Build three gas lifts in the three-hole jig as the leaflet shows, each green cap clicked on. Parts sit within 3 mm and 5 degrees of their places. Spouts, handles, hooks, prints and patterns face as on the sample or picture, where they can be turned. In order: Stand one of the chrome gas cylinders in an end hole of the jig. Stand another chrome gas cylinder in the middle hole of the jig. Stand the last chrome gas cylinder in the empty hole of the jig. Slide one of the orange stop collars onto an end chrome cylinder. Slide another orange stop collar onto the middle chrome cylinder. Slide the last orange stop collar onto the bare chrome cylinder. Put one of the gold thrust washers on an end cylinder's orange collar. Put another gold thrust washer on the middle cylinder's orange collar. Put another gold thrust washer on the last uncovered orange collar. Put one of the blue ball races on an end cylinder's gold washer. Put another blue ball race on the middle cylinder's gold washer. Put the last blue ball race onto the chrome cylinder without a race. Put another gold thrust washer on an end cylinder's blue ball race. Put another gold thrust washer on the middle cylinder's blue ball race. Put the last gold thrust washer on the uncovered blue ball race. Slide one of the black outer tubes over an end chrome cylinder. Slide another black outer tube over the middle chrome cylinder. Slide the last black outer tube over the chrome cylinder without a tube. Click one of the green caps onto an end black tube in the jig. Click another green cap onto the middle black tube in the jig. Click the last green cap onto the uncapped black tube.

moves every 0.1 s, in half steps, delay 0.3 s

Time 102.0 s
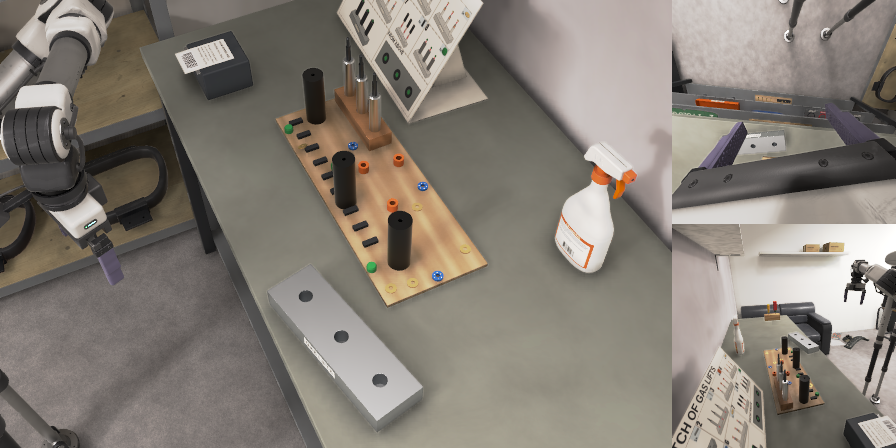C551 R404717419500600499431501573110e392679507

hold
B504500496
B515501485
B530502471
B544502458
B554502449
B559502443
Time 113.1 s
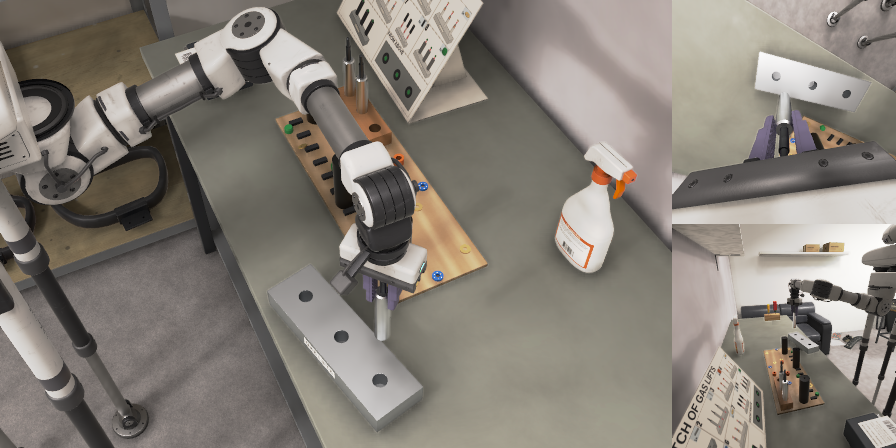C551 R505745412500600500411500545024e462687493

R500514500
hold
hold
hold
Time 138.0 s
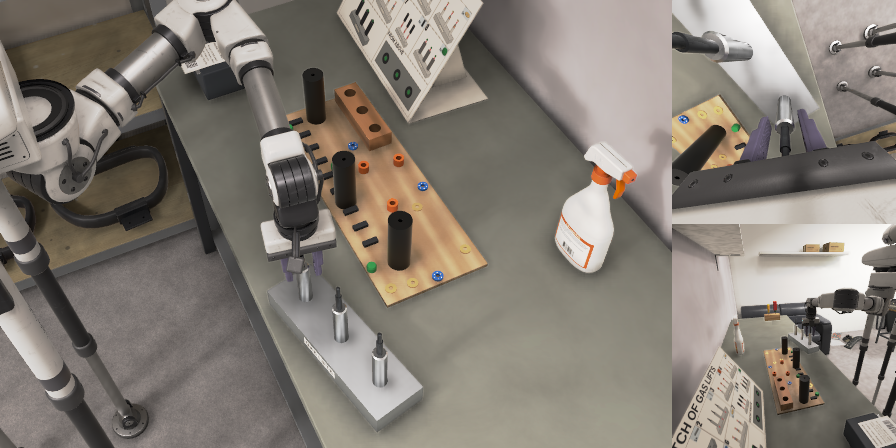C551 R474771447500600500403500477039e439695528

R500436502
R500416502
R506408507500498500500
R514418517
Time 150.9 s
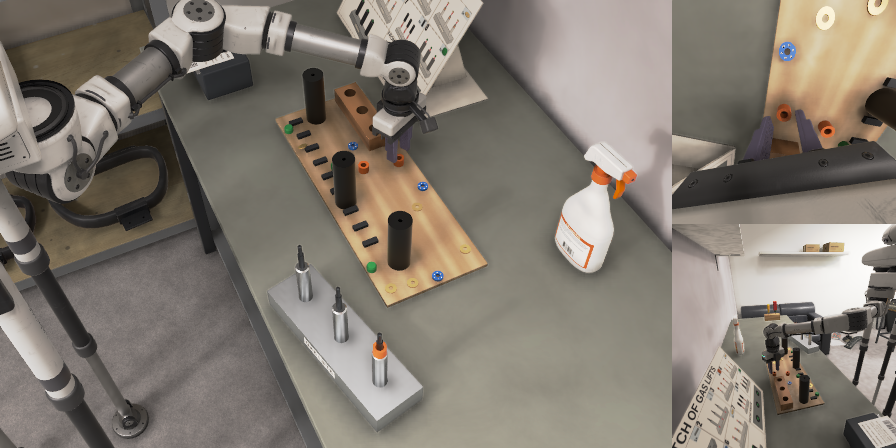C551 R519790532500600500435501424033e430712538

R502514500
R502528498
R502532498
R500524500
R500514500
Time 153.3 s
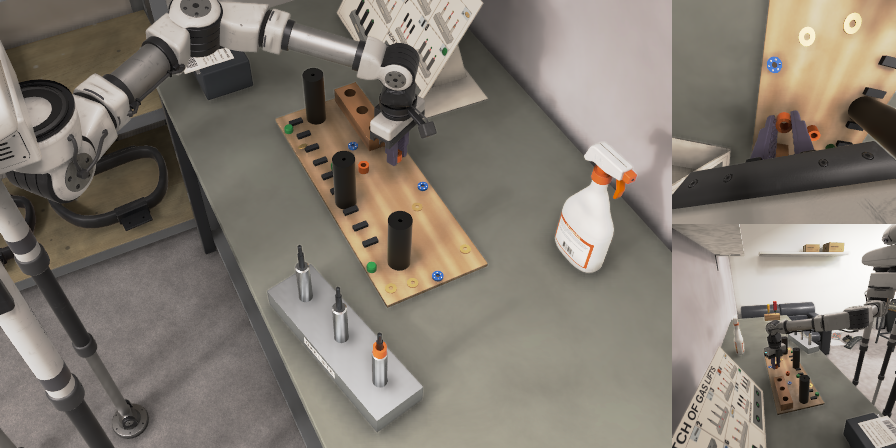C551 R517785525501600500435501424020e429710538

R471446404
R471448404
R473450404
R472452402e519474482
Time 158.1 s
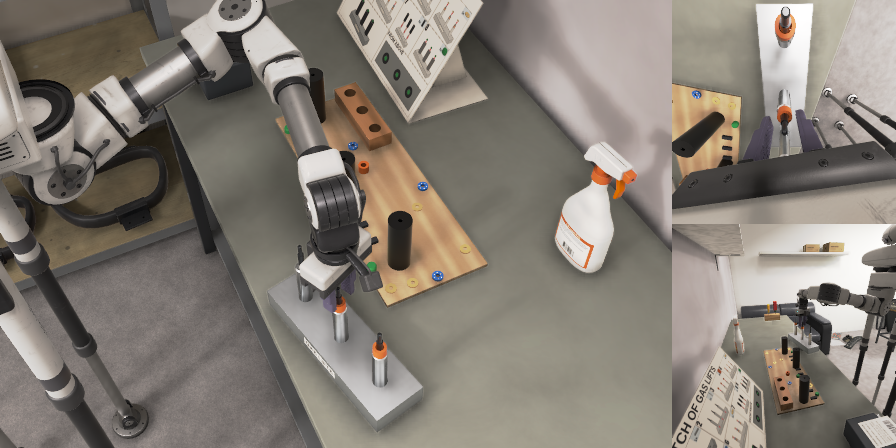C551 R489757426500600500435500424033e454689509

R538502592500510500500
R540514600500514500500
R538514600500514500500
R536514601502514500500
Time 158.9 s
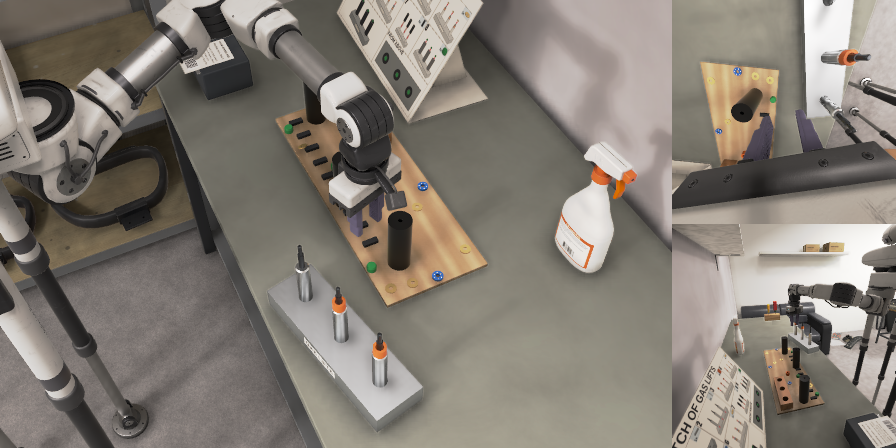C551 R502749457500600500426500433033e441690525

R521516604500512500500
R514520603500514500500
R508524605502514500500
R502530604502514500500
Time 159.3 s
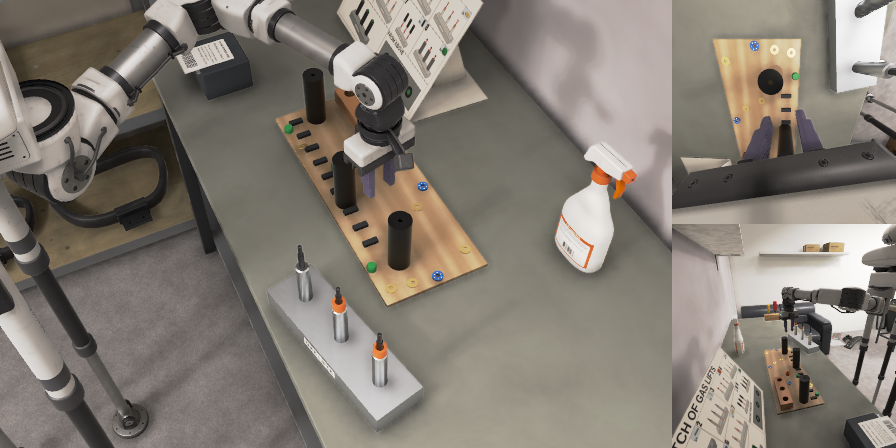C551 R508752482500600500419500441033e432695534

R495538601500512500500
R486546595500512500500
R478554587500512500500
R473568575500508500500
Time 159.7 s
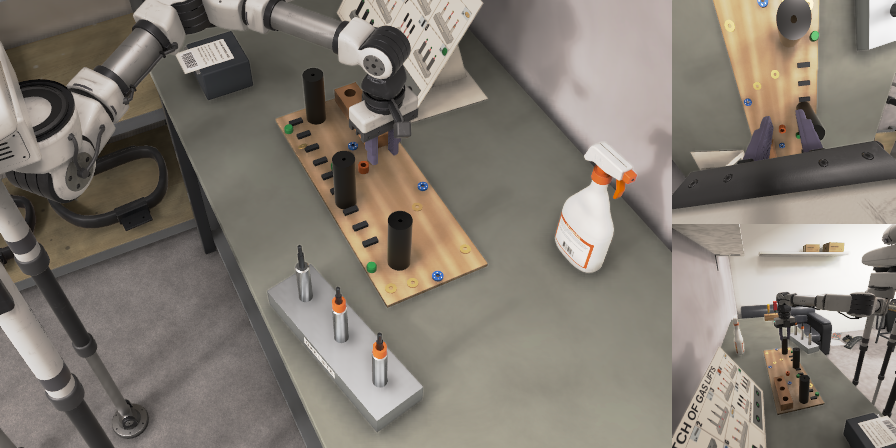C551 R509758505500600500413500450033e424699540

R473578563500506498500
R475588544
R482588529
R491572514
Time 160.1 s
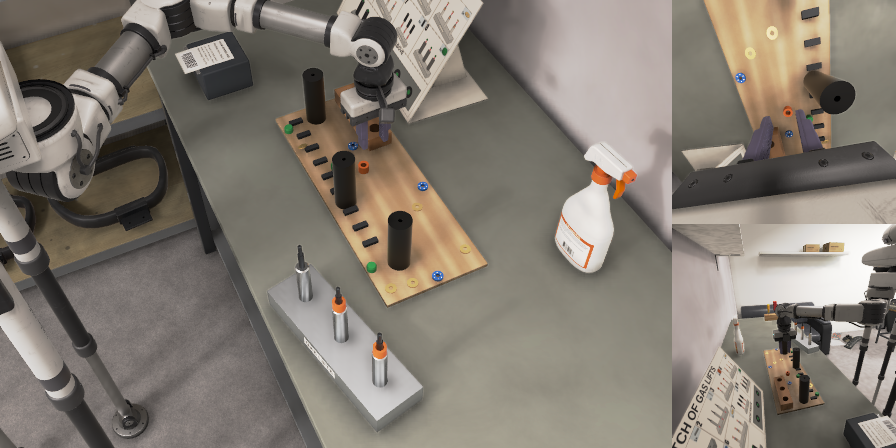C551 R505769521500600500410500456033e418705544

R497548505e498530500
R498524500e500520500
R500508500
R500500500
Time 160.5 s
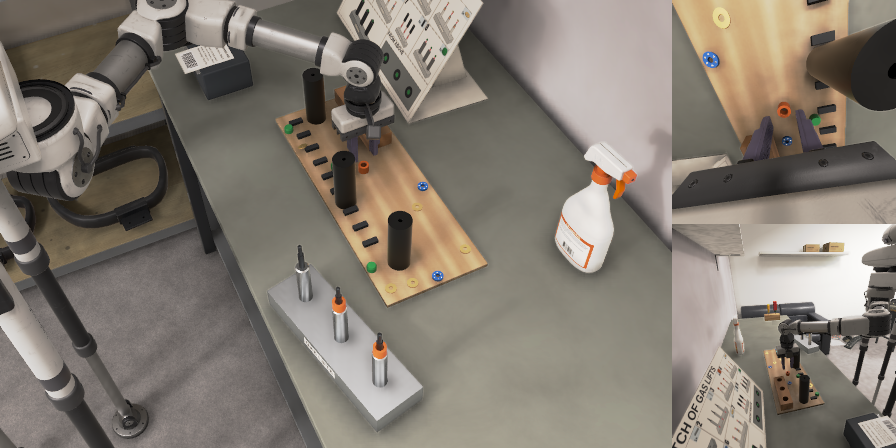C551 R501787528500600500410500457033e413713546

hold
hold
hold
R500514500
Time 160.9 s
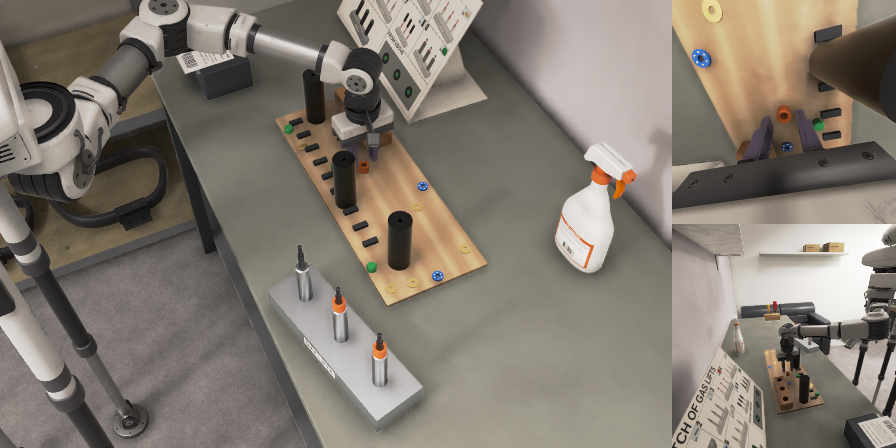C551 R501790528500600500410500457033e413716546

R500526500
R500530500
R500522500
R500512500
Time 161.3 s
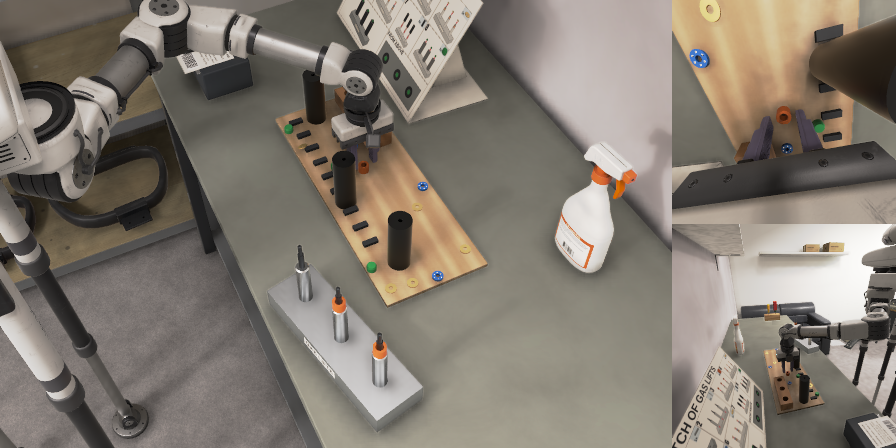C551 R501792528500600500410500457033e413716546

hold
R500502500
hold
hold
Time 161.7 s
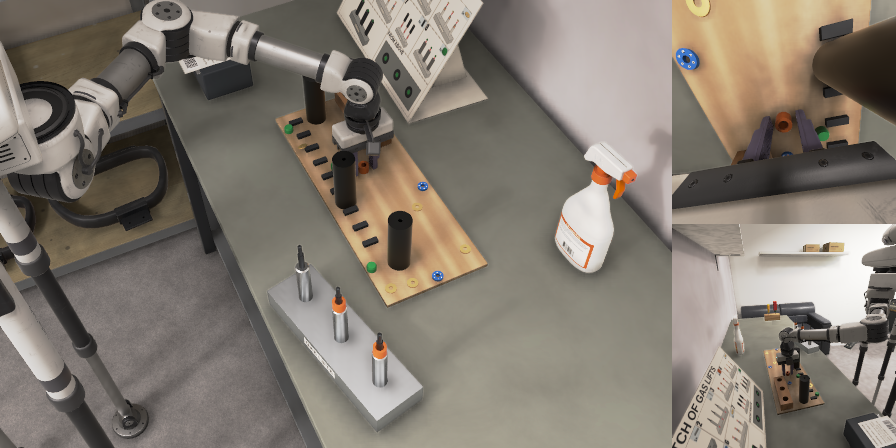C551 R501796528500600500410500457033e414719546

hold
R500500500500500502467
hold
hold
hold
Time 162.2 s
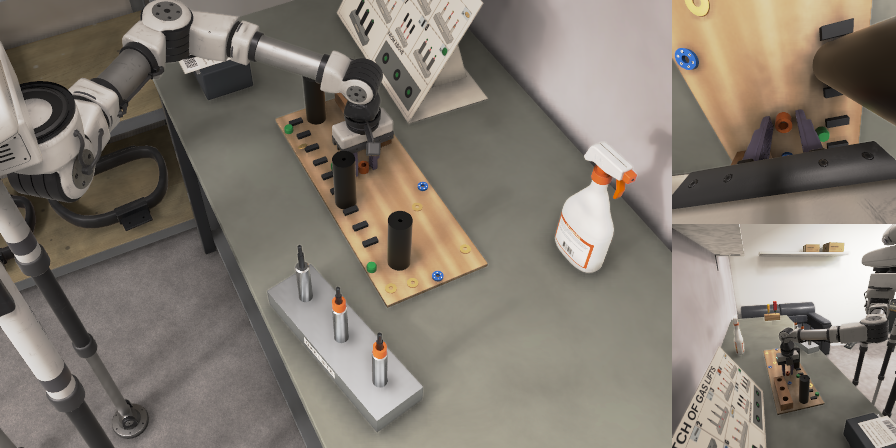C551 R501796528500600500410500457033e414719546

hold
hold
R500488500
R500470500
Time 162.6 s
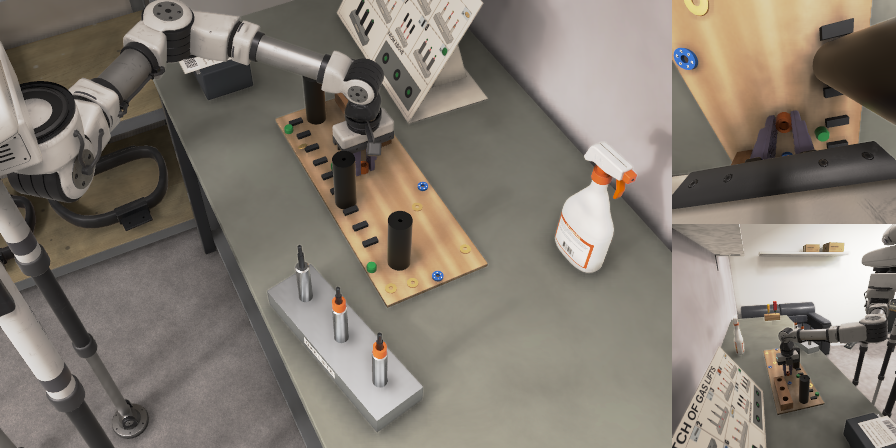C551 R501796528499600500410499457020e414719546

R500442498
R499414494
R495396487
R493390477500500500500
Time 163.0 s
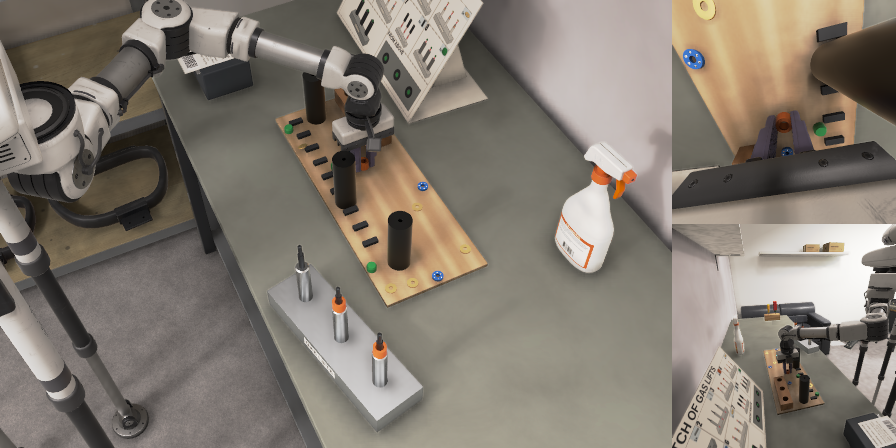C551 R501792528499600500410500457020e414717546

R488396464
R482404447
R476420427
R470442410
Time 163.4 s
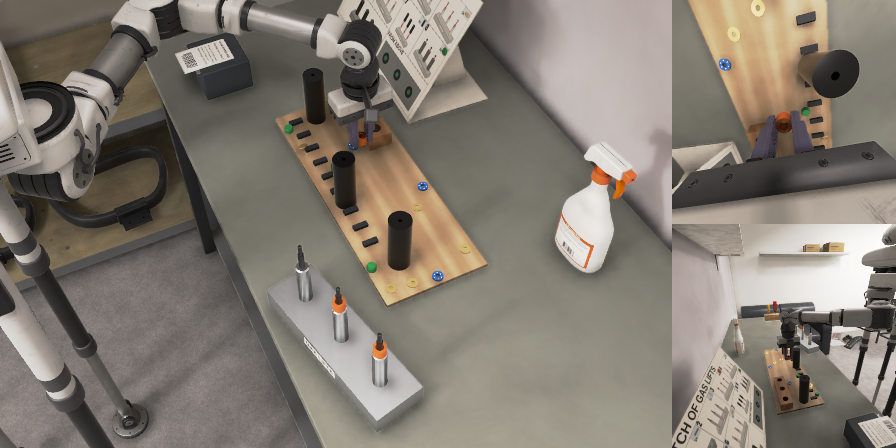C551 R500770524500600500410500457020e412706546

R466458401
R465464397
R465466395e520480489
R465468395
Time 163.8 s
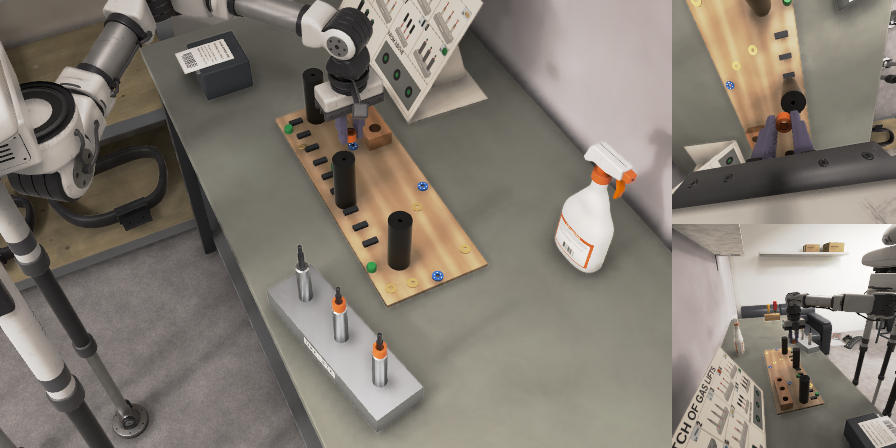C551 R494753505500600500410500457020e412695544

R465468395
R465470395500500500500
R462472394
R462474394
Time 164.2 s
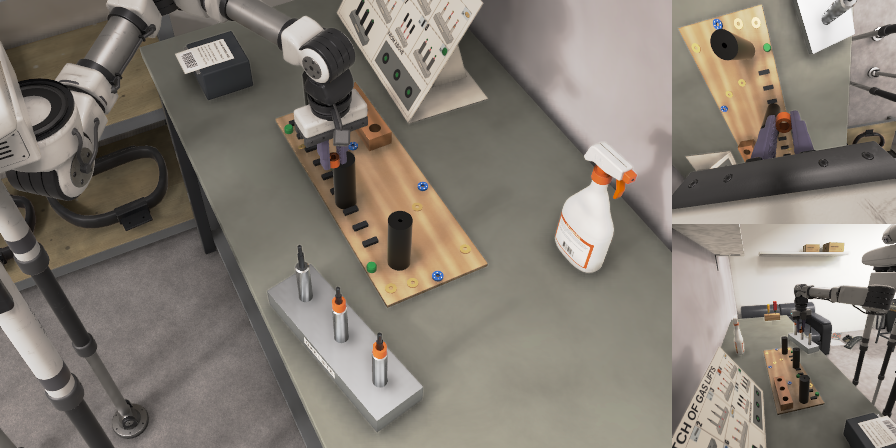C551 R486746482500600500410500457020e417689541

R465480395
R468488399
R472504418e554514468
R483522449e543538482
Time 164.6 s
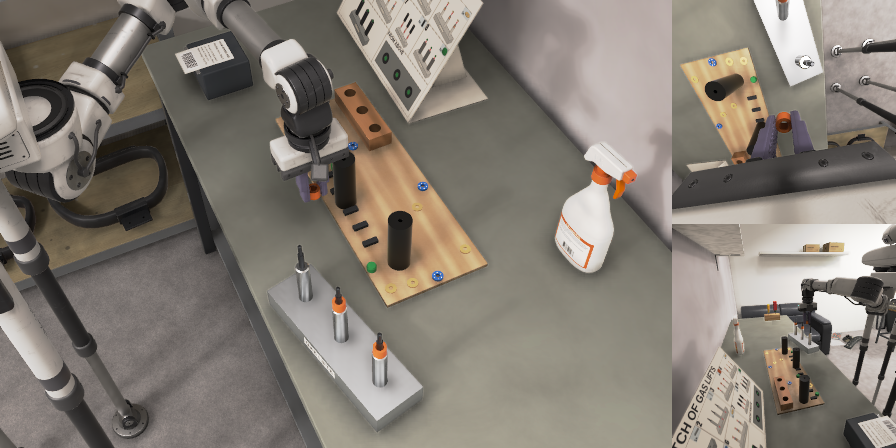C551 R478740460500600501410500457020e426683534

R493526475e525530493
Re508510498
hold
hold
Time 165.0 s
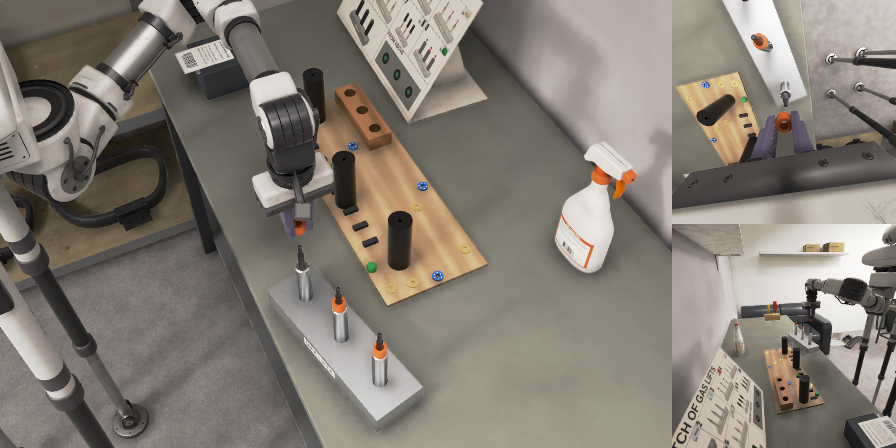C551 R474743447500600500410500457020e434685529

hold
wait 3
R500518498
R498536498
R498546498
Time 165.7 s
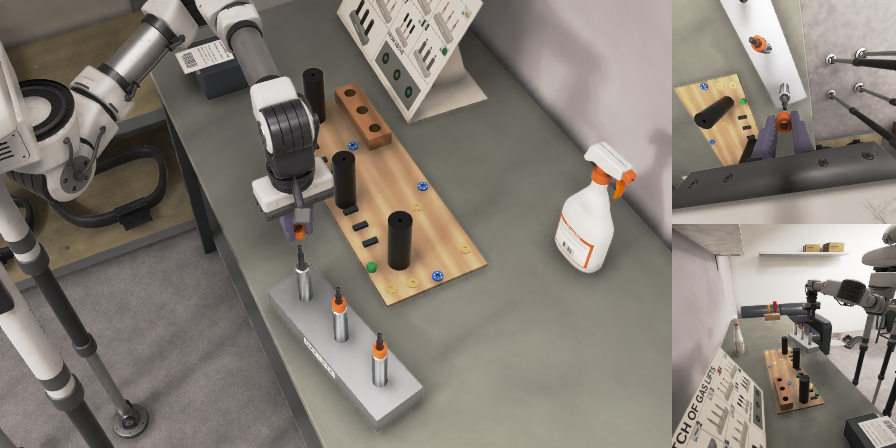C551 R474744447500600500410500457020e435687529

R500548498
R500546500
R500544500
R498544500
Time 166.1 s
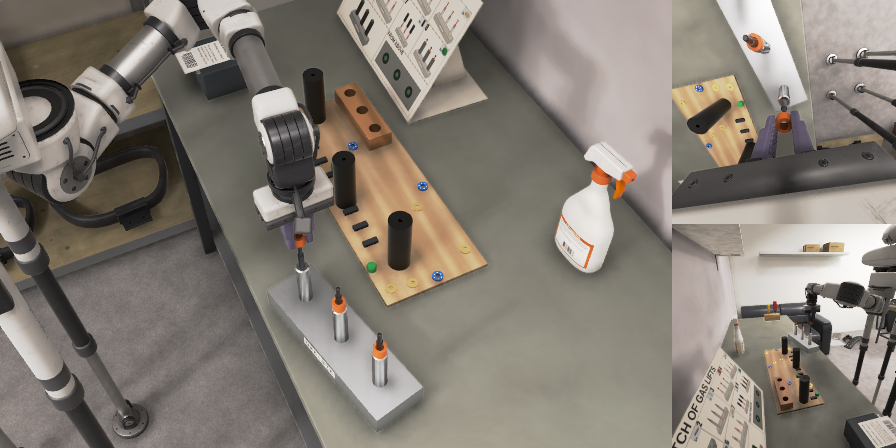C551 R474751447500600500410500457020e437690529

R500542500
R500534500
R500522500
R500510500
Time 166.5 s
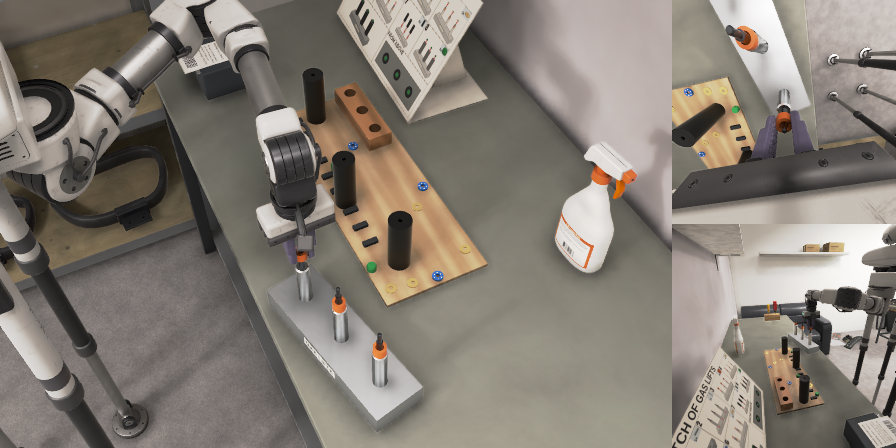C551 R474760447500600500410500457020e438694529

hold
R500502500
hold
R500502500500500500512
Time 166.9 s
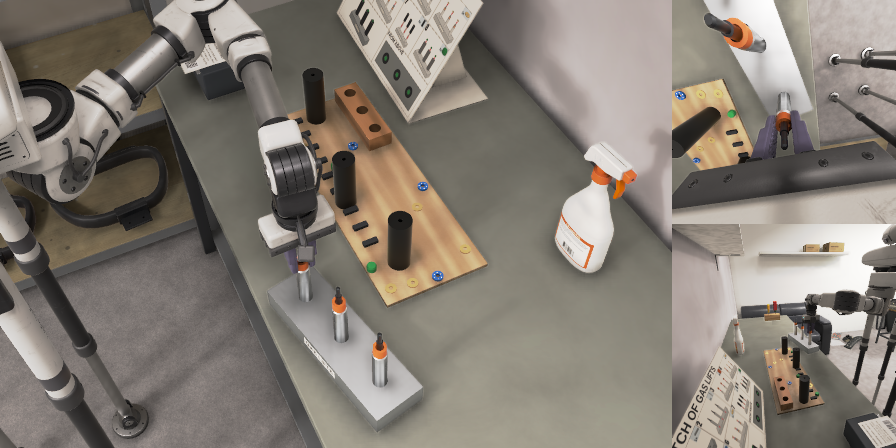C551 R474765447500600500410500457020e438696529

hold
hold
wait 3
R500496500
R500482500
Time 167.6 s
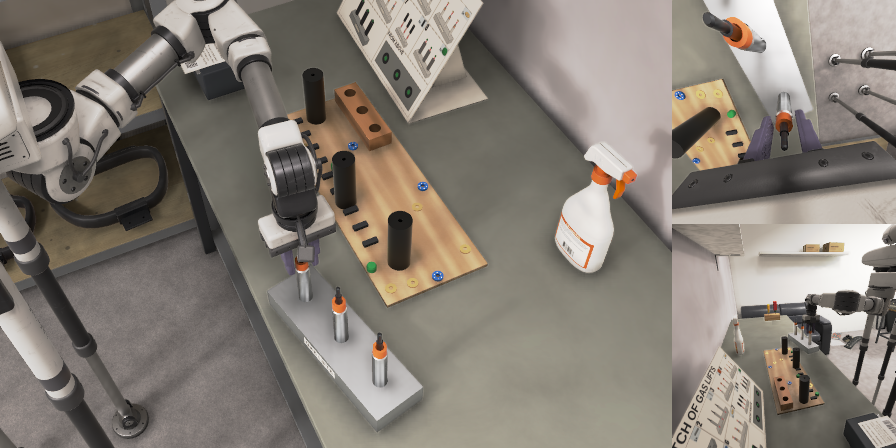C551 R474765447500600500410500457032e438696530

R500464500
R502438500
R507420503
R529426512
R554444521
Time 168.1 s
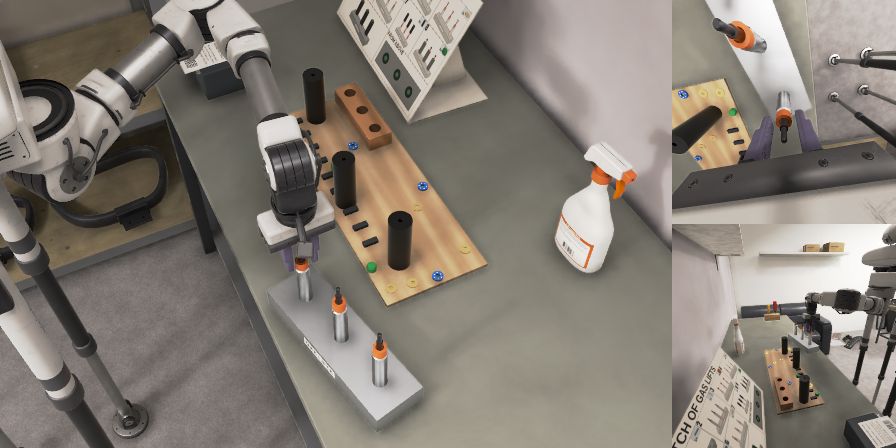C551 R474761447500600500410500457032e438694530

R576472530
R592496535
R598516538
R598526538
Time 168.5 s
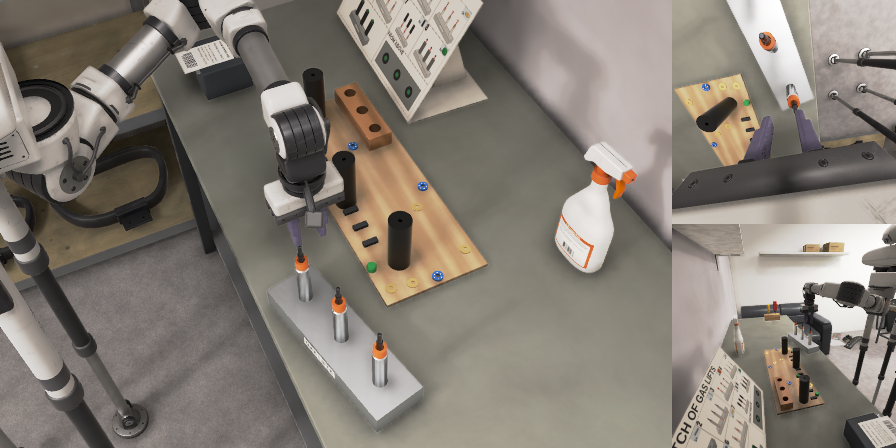C551 R480746449500600500410500457032e436688529

R596532538
R594534539
R594536539
R596538538
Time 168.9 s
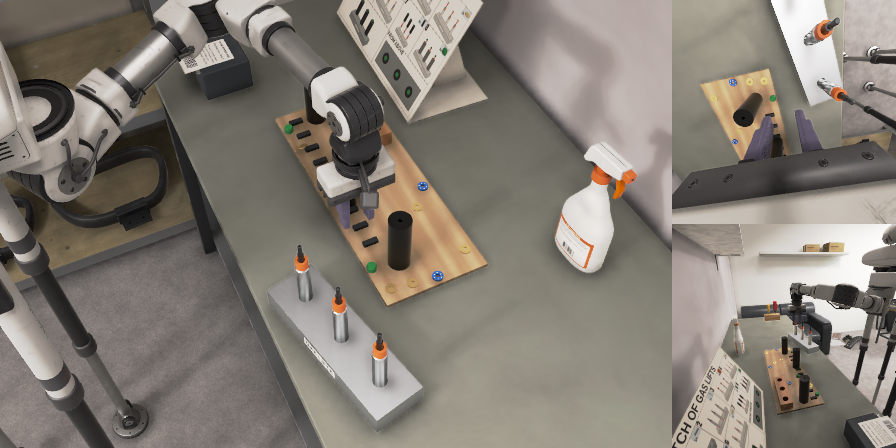C551 R502749458499600500410499457032e443693525

R594544537
R590550536
R583560531
R578570528
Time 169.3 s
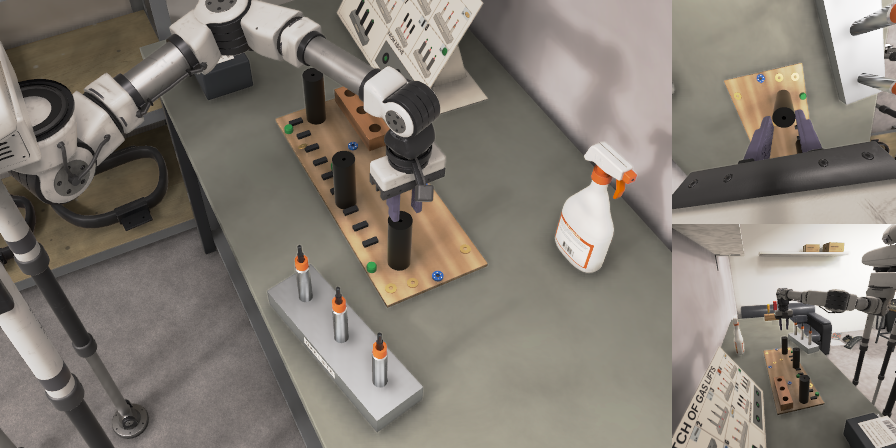C551 R522756466499600500410499457032e450699518

R567582524
R554590521
R538596516
R526592509
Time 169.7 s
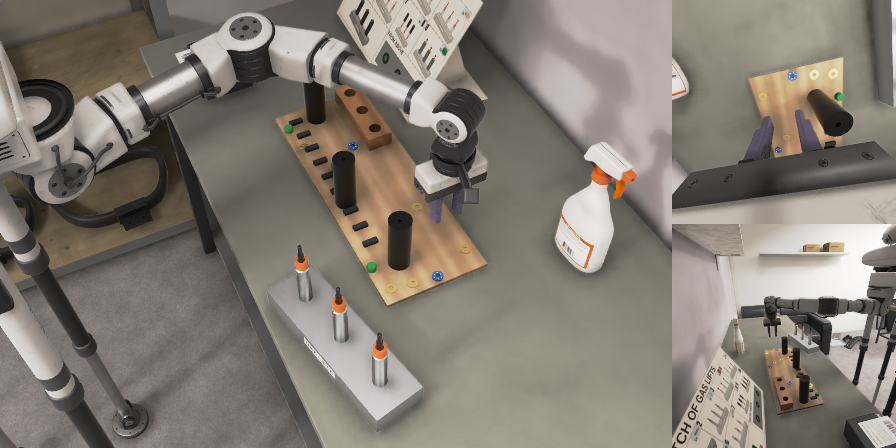C551 R539769473499600500410499457032e458708509

R513576503
R504552501
R500526502
hold
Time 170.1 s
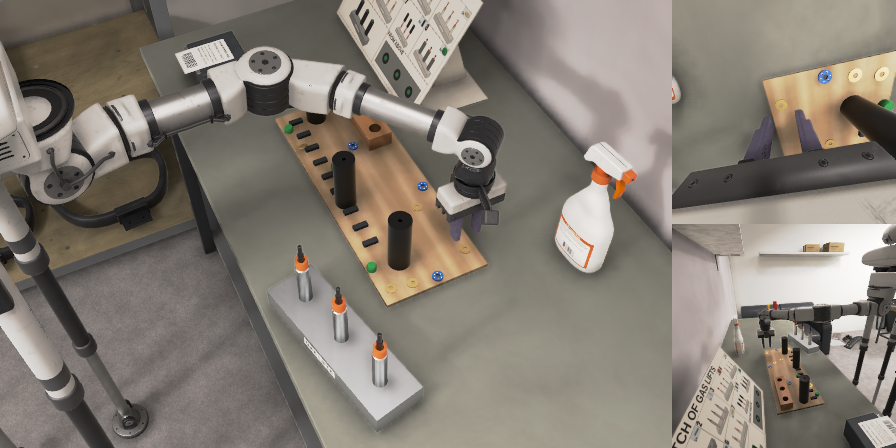C551 R546789476499600500410499457032e461718503

hold
hold
hold
hold
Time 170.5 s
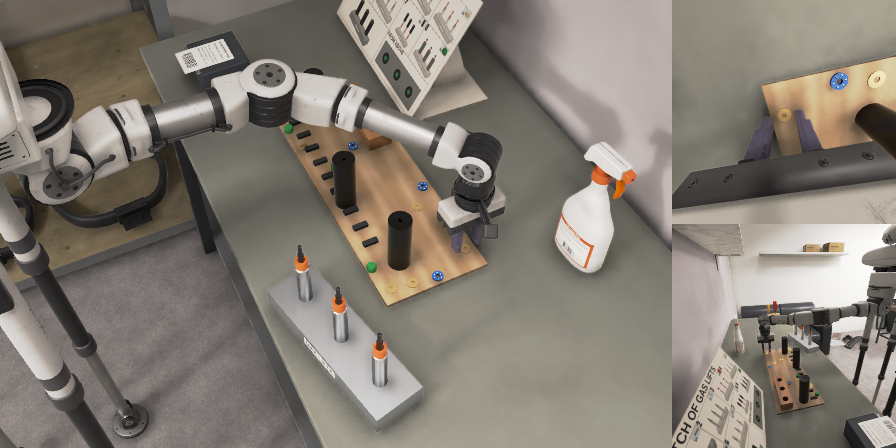C551 R547793476500600500410500457032e461720503

hold
R500510498
R500520498
R500520498
R502512500
R502506500
hold
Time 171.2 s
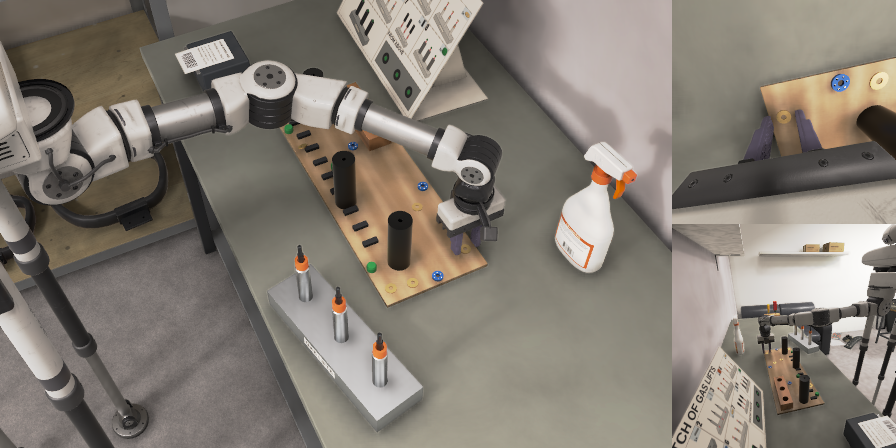C551 R547796476500600500410500457032e462721502

hold
R500506500500500500484
hold
hold
hold
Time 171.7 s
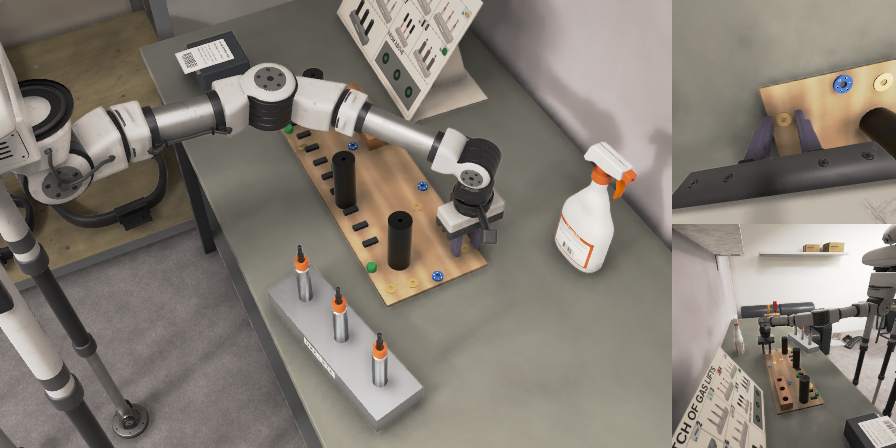C551 R547796476500600500410500457032e462721502

hold
hold
R500496498
R497478495500500500496
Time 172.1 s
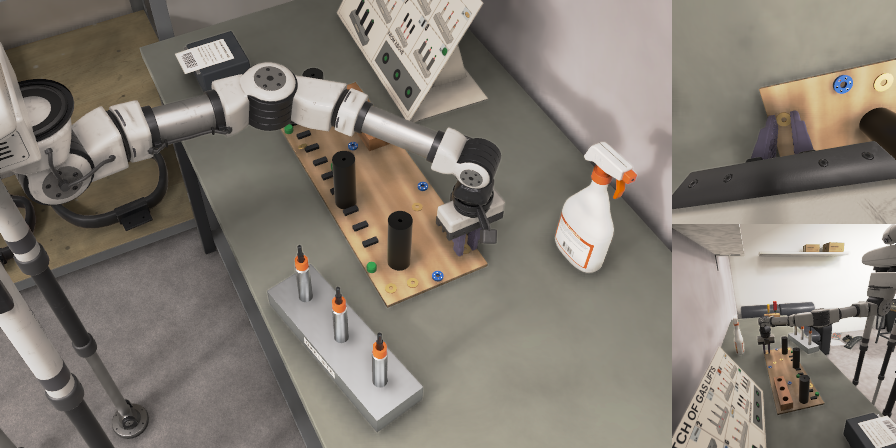C551 R547796476500600500410500457019e462721502

R490450482
R477428462
R465422444
R458424431
R453428426
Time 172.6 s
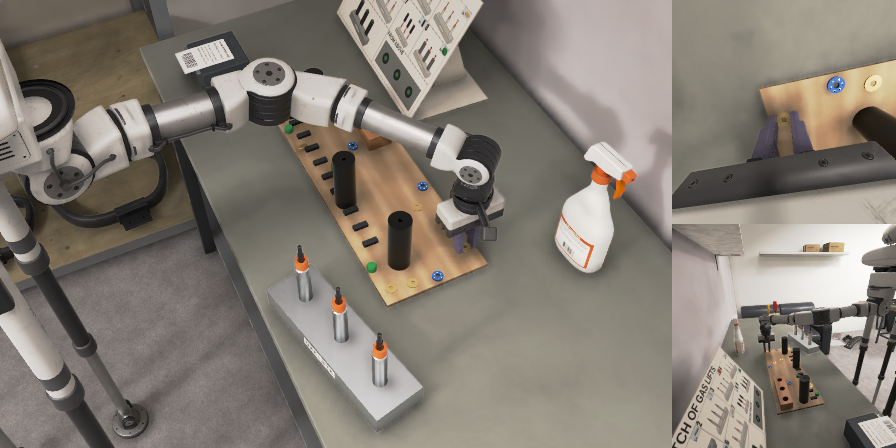C551 R545789473500600500410500457019e461716505

R450432423e498466500
R450434421e499470496
R452438418
R451438416
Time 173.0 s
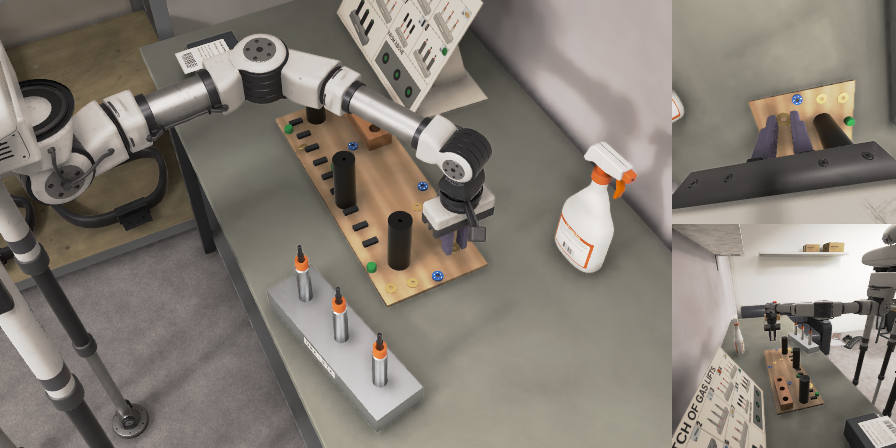C551 R536773458501600500410501457019e459707507

R449442417
R449442417
R449444415
R449446415
